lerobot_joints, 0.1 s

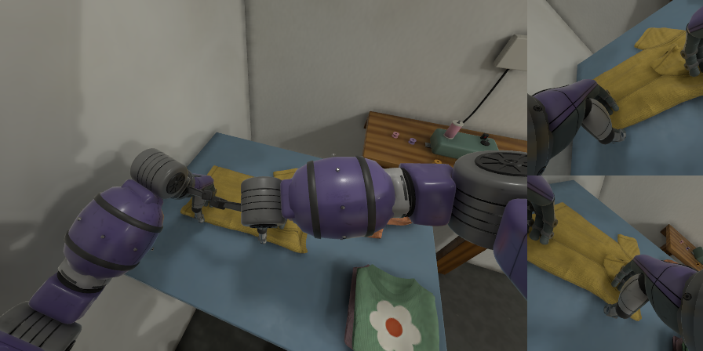R joints 95 14 -104 103 43 -86 111, 428 40 40, -17 4 -98, 96 -23 -18, 39, tips 15 20 125, 21 74 126, 4 73 125, -12 74 122. L joints 35 28 -16 113 22 -89 21, 462 205 41, -17 1 -98, -98 5 17, 39, tips 15 -19 124, 21 -74 125, 4 -74 125, -13 -74 122. Torso joints 459. Base. Head 8 48. Camera 152 11 544, 66 9 -74, 14 -99 0
{"right_j1.pos": 95.3, "right_j2.pos": 13.6, "right_j3.pos": -104.0, "right_j4.pos": 102.8, "right_j5.pos": 43.4, "right_j6.pos": -85.9, "right_j7.pos": 111.3, "right_grip.pos": 40, "right_thumb_x.pos": 15.5, "right_thumb_y.pos": 19.8, "right_thumb_z.pos": 124.6, "right_index_x.pos": 20.8, "right_index_y.pos": 73.9, "right_index_z.pos": 125.6, "right_middle_x.pos": 4.0, "right_middle_y.pos": 73.3, "right_middle_z.pos": 125.3, "right_ring_x.pos": -12.1, "right_ring_y.pos": 74.1, "right_ring_z.pos": 121.9, "left_j1.pos": 34.9, "left_j2.pos": 27.9, "left_j3.pos": -16.3, "left_j4.pos": 112.7, "left_j5.pos": 22.3, "left_j6.pos": -88.8, "left_j7.pos": 21.5, "left_grip.pos": 41, "left_thumb_x.pos": 15.1, "left_thumb_y.pos": -19.5, "left_thumb_z.pos": 124.0, "left_index_x.pos": 21.0, "left_index_y.pos": -73.9, "left_index_z.pos": 125.3, "left_middle_x.pos": 4.2, "left_middle_y.pos": -73.8, "left_middle_z.pos": 124.9, "left_ring_x.pos": -12.6, "left_ring_y.pos": -73.9, "left_ring_z.pos": 121.6, "t1.pos": 458.7, "forward.pos": 0.0, "left.pos": 0.0, "turn_left.pos": 0.0, "pan.pos": 8.0, "tilt.pos": 47.9}

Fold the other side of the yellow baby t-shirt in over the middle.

{"right_j1.pos": 95.3, "right_j2.pos": 13.1, "right_j3.pos": -103.6, "right_j4.pos": 100.3, "right_j5.pos": 43.6, "right_j6.pos": -84.6, "right_j7.pos": 109.6, "right_grip.pos": 41, "right_thumb_x.pos": 15.3, "right_thumb_y.pos": 19.9, "right_thumb_z.pos": 124.6, "right_index_x.pos": 20.7, "right_index_y.pos": 74.8, "right_index_z.pos": 125.1, "right_middle_x.pos": 3.9, "right_middle_y.pos": 73.5, "right_middle_z.pos": 125.3, "right_ring_x.pos": -12.1, "right_ring_y.pos": 74.2, "right_ring_z.pos": 121.9, "left_j1.pos": 36.2, "left_j2.pos": 26.8, "left_j3.pos": -17.4, "left_j4.pos": 111.2, "left_j5.pos": 21.5, "left_j6.pos": -88.6, "left_j7.pos": 21.6, "left_grip.pos": 41, "left_thumb_x.pos": 15.2, "left_thumb_y.pos": -19.0, "left_thumb_z.pos": 123.8, "left_index_x.pos": 21.0, "left_index_y.pos": -74.5, "left_index_z.pos": 124.5, "left_middle_x.pos": 4.2, "left_middle_y.pos": -74.5, "left_middle_z.pos": 125.5, "left_ring_x.pos": -12.6, "left_ring_y.pos": -73.9, "left_ring_z.pos": 121.6, "t1.pos": 458.6, "forward.pos": -0.2, "left.pos": -0.1, "turn_left.pos": 0.0, "pan.pos": 8.0, "tilt.pos": 47.9}
